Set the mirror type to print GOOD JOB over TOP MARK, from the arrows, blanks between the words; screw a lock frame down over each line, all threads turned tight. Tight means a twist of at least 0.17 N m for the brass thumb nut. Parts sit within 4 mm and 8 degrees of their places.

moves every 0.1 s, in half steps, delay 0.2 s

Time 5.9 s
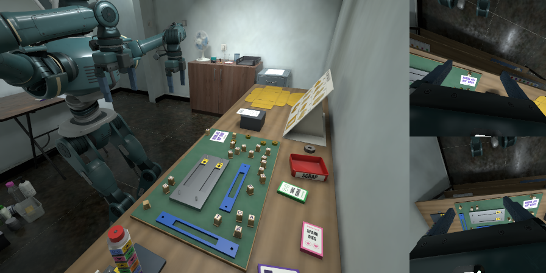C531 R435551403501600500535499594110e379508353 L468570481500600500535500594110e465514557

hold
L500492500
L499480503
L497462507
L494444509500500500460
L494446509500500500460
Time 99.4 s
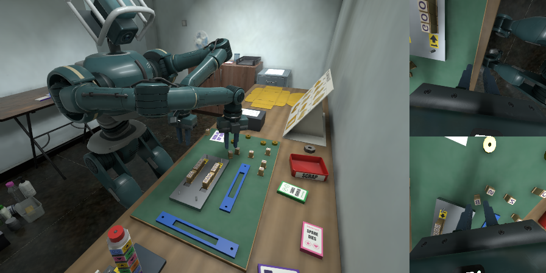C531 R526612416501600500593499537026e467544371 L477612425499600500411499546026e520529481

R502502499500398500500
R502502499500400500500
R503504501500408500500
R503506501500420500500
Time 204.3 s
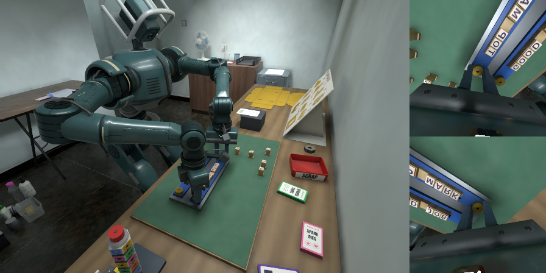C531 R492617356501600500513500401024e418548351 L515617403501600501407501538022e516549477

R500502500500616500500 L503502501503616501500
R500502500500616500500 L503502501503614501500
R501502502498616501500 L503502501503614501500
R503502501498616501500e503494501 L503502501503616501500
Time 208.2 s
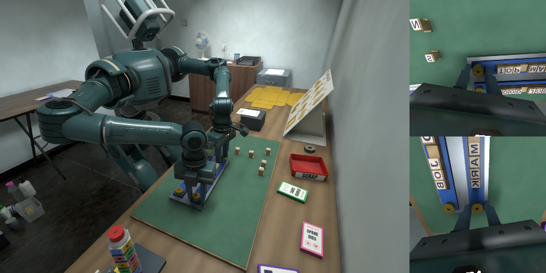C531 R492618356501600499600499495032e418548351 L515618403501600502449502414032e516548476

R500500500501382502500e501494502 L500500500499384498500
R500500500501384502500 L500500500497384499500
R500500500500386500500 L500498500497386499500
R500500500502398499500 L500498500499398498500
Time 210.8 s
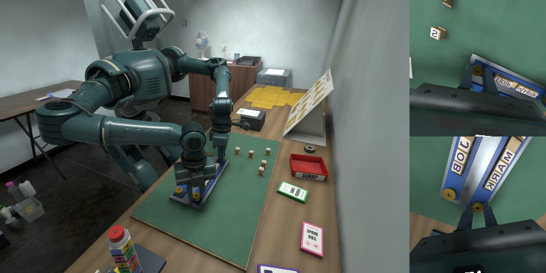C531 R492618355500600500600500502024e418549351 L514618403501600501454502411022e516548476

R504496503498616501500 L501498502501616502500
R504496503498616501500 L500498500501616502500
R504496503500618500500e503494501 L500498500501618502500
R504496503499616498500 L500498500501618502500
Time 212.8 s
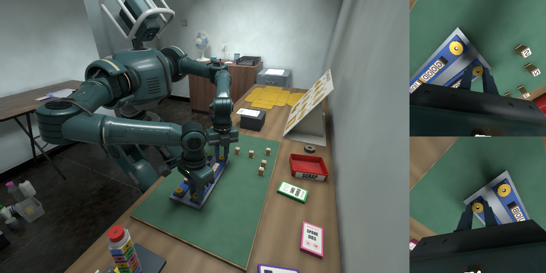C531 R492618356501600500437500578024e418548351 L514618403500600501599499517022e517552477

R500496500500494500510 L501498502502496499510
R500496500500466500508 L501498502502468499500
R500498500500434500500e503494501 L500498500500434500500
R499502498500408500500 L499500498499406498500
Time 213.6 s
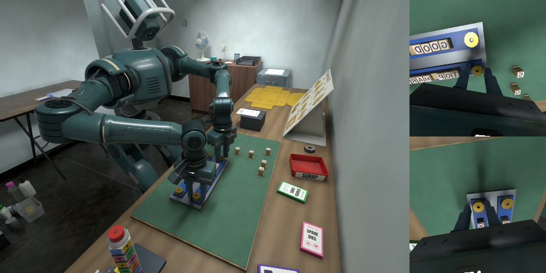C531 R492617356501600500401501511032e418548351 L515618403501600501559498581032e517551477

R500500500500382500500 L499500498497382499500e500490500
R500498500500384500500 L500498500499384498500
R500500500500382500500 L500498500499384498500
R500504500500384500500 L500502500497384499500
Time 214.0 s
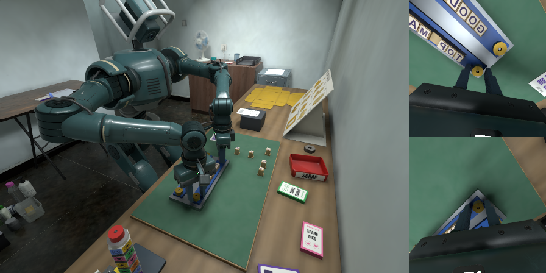C531 R492617356501600500428500430032e418547351 L515617403501600501475499597032e516550477

R500500500500384500500 L502500499497382499500
R500498500500382500500 L500500500499382498500
R499500498500382500500 L498500501499384498500
R499500498500384500500 L500500500499384498500
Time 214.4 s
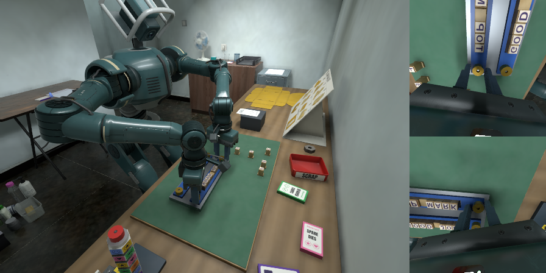C531 R492617356500600499509499400032e418548351 L515618403501600501409501541032e516549477

R500500500500384500500 L502498499497382499500
R501500502501384502500e501496502 L500498500497382499500
R500500500501384502500 L500500500499384498500
R500498500502384499500 L500500500499384498500
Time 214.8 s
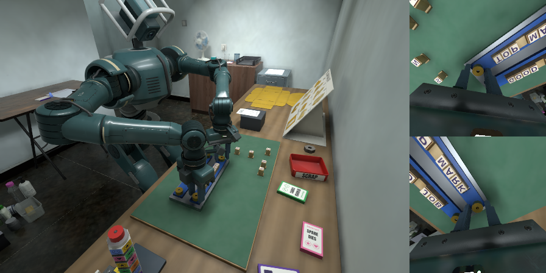C531 R492617356500600499583499444032e418548351 L515617403501600501411502455032e516548477

R500500500502382499500 L500500500499384498500
R500500500500382500500e501496502 L501500502499384498500
R500500500500384500500 L500500500497384499500e498490496
R500500500500384500500 L500500500497382499500
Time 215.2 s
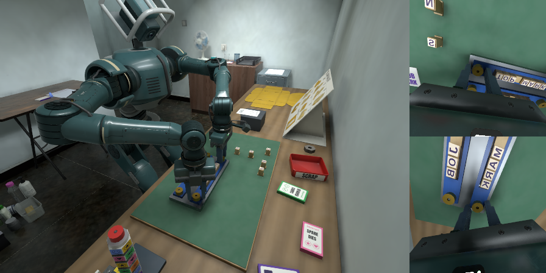C531 R492617356501600500596499530032e418548351 L515617403502600502478502402032e516548476

R500500500500386500500 L500498500499386498500
R500500500500398500500 L498500501500400500500
R500500500500418500468 L500500500500418500468
R500500500500452500500 L500500500500452500500
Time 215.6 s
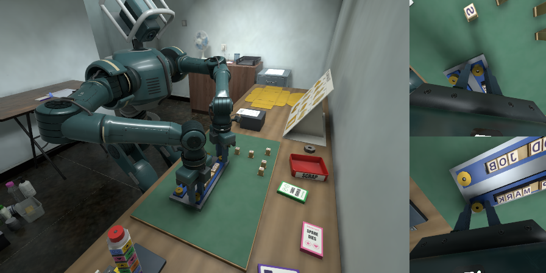C531 R492617356501600500539500592032e418548351 L515617403501600502560501420032e515545476

hold
L500500500500498500500
hold
hold
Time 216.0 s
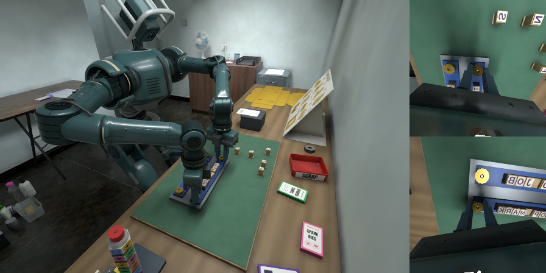C531 R492617356501600500510500599024e418549351 L515617403501600502581501442022e515545475

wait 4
R501502502
hold
hold
R501502502500532500500 L500500500500534500500
R501502502500568500500 L500500500500568500500
R501502502500594500500e503496501 L500500500501592502500
R501502502500610500500 L500500500501608502500
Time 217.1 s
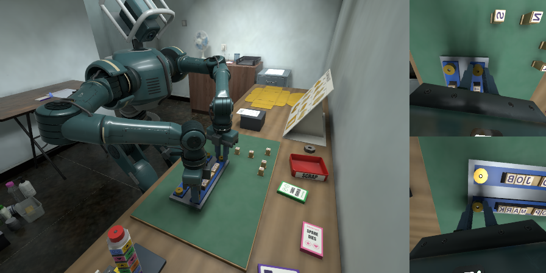C531 R492617356501600499527500596024e418549351 L515617403501600502570500428022e515546476

R501502502500616500500 L500500500501616502500
R501502502500618500500 L500500500504616503500
R501502502500618500500e503496501 L500500500504616503500
R501502502500618500500 L500500500503618501500
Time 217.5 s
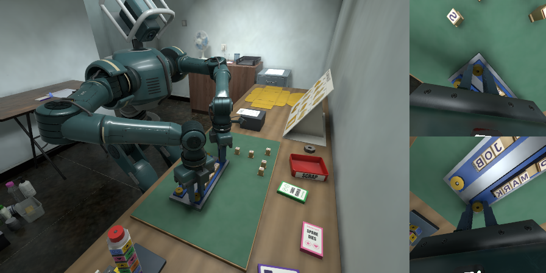C531 R492617355501600500589500546024e418549351 L515618403501600501495501400022e516547476

R502502504500618500500 L501500502503616501500
R502502504500618500500 L501500502503616501500
R504502503500618500500 L501500502503616501500
R504502503500616500500e505494502 L501500502503616501500
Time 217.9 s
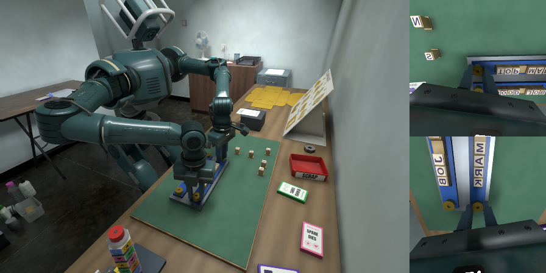C531 R492617355501600500591499459024e418548351 L515618403501600501419502441022e516548477

R503502501500618500500 L501500502503618501500
R503502501500618500500 L501500502503616501500
R503502501500618500500 L501500502503616501500
R503502501500618500500 L501500502503618501500
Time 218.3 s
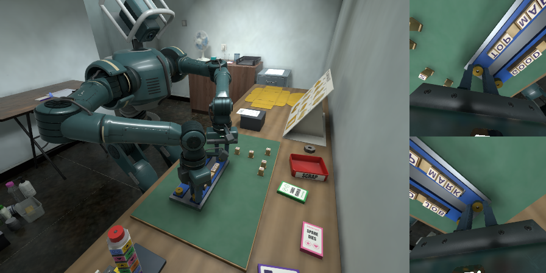C531 R492617356500600500526500404024e418548351 L514618403501600500403501525022e517550477

R503502501500618500500e503494501 L501500502503616501500
R503502501500620500500 L501500502503616501500
R503502501498618501500 L501500502505618502500
R503502501498618501500 L501500502505618502500
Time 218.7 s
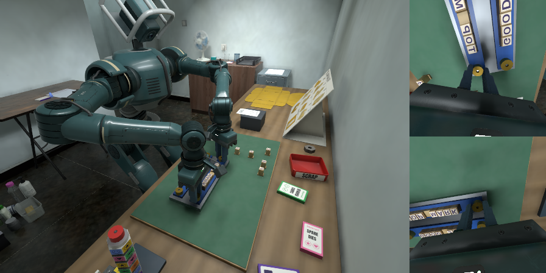C531 R492617356500600500442500419024e418548351 L514618403501600500458501591022e517551477

R503502501498618501500 L503500501503616501500
R503502501498618501500 L503500501503616501500
R502500499498618501500e503496501 L503500501503616501500
R502500499500616500500 L503500501503614501500
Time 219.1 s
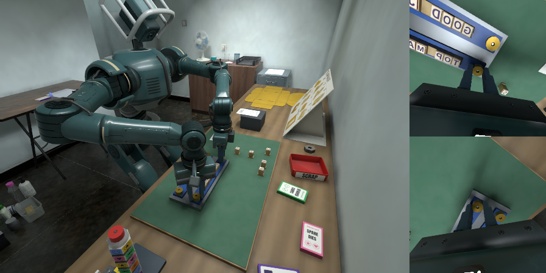C531 R492617356500600500400500494024e418548351 L514618403501600500544499590022e517552477

R502500499500602500500 L503500501503602501500
R502500499500582500500 L503500501503582501500
R502500499500548500500 L500500500502546499500
L500500500502516499500
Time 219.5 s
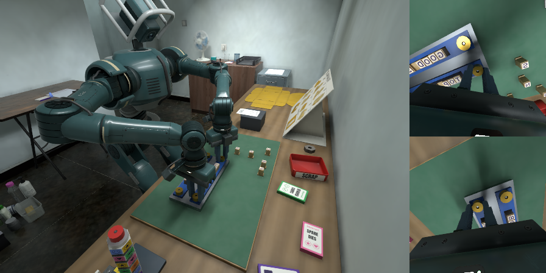C531 R492617356501600500427500568024e418548351 L514618403500600501595499530022e517552477

hold
hold
R502500499500466500510 L500500500499466498510
R500500500500430500508e503494501 L500500500499430498500
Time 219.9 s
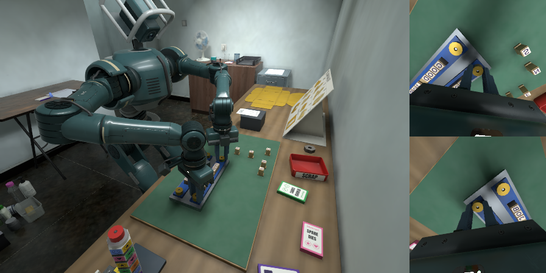C531 R492617356501600500437500578024e418548351 L514618403501600501599499517022e517552477

R500500500500404500500 L500500500499406498500
R500500500500390500500 L500500500499392498500
R500502500500384500500 L500500500499386498500
R500500500500384500500 L500498500499384498500
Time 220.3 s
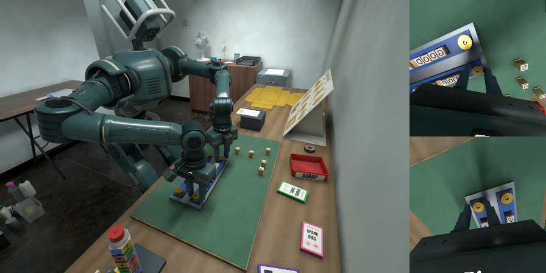C531 R492617356501600500405501533032e418548351 L515618403501600501575498566032e517552477

R500500500500384500500e503496501 L500498500497382499500
R500500500500384500500 L500500500497382499500
R500500500500382500500 L502500499499384498500
R500500500500384500500 L500500500499384498500
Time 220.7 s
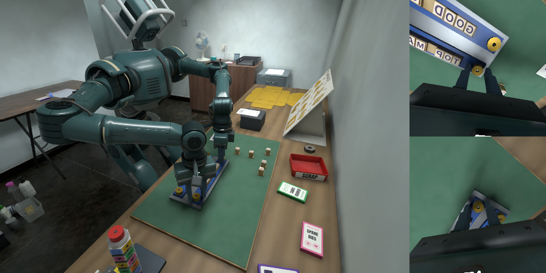C531 R492617356500600500415500448032e418548351 L515617403501600501496499600032e517551477

R500500500500384500500e500504500 L500500500497384499500e500490500
R500500500500382500500e501496502 L500500500497384499500
R500500500502384499500 L500500500499384498500
R500500500502384499500 L498500501499382498500
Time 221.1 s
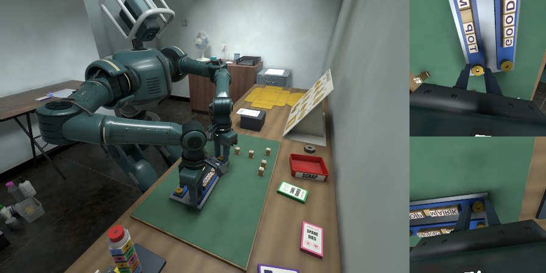C531 R492617356500600499487499401032e418548351 L515617403501600501420500560032e517550477

R500500500500384500500 L500498500499384498500
R500500500500384500500e500496500 L500500500497384499500
R500500500500384500500 L500502500497382499500
R500502500500384500500 L500502500499384498500
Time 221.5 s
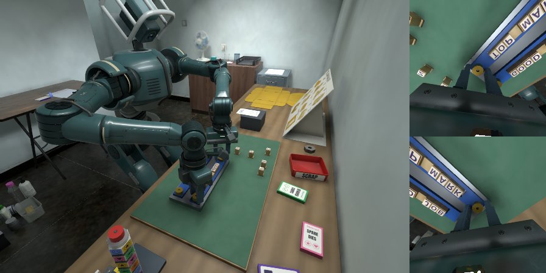C531 R492617356501600500569499428032e418548351 L515617403501600502403502475032e516549477

R500502500500382500500 L500502500499384498500
R500500500500384500500 L500498500499384498500
R500498500500384500500e501494502 L500498500499384498500
R500500500500384500500 L500500500499384498500e495488496
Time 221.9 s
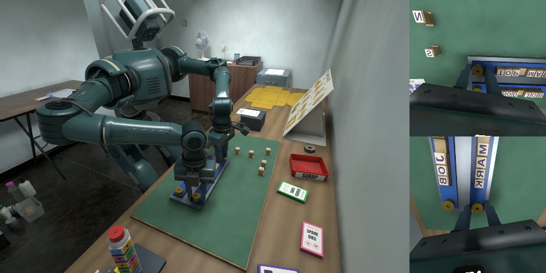C531 R492618356501600500600499508032e418549351 L515618403501600502458502409032e516548476

R500500500500384500500 L500500500497384499500
R500500500500386500500 L500500500497386499500
R500502500500398500500 L500502500500398500500
R500502500500418500468 L500502500500418500468
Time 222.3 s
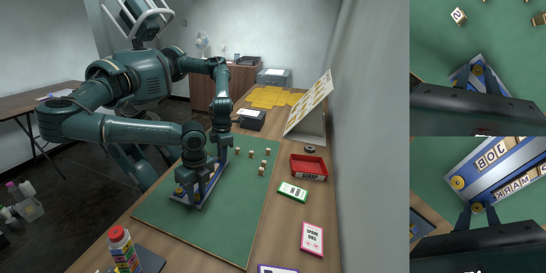C531 R492618356501600500557500582032e418548351 L514617403501600501544501410032e516546476

R500502500500452500500 L500502500499452498500
R500500500
hold
hold
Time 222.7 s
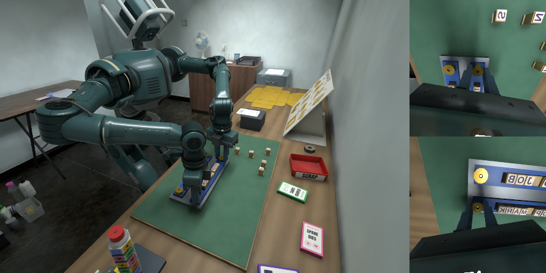C531 R492618356501600500510500599023e418548351 L515618403501600502582500442023e515545476

hold
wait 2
R500500500500532500500 L500500500501532502500
R500500500500568500500 L500500500501568502500
R501500502500596500500 L500500500501594502500
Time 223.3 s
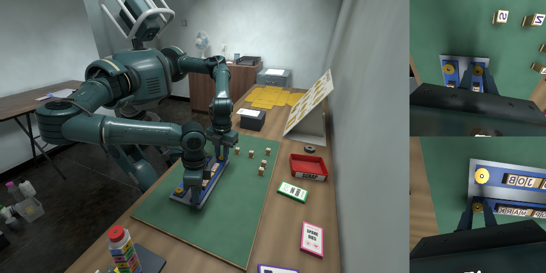C531 R492618356501600500520500598023e418549351 L515618403501600502576500435022e515545476

R501500502500610500500e503496501 L500500500501610502500
R501500502500614500500 L500500500503616501500
R501500502500616500500 L500500500504616503500
R501500502500618500500 L500498500504618503500
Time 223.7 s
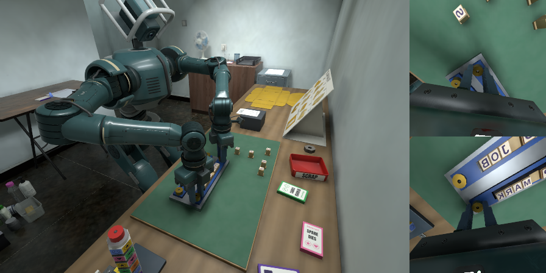C531 R492618355501600499584500555023e418548351 L515618403502600501507501400022e516547476

R502500504500616500500e503496501 L500498500503616501500
R502500504500616500500 L500498500503616501500
R502500504500616500500 L501498502503618501500
R502500504500616500500 L501498502503618501500
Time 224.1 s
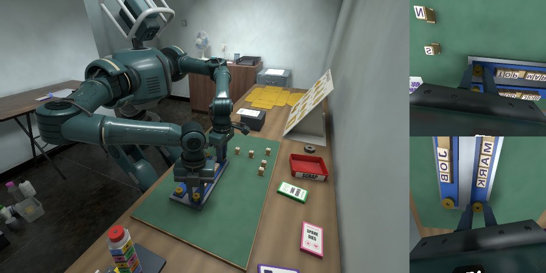C531 R492618355500600499595499470023e418548351 L515618403501600501427502432022e516548476

R504500503500616500500 L501498502503616501500
R504500503500618500500 L501498502503616501500
R504500503499618498500e503492501 L501498502503616501500e502502499
R503500501499616498500 L501498502503618501500
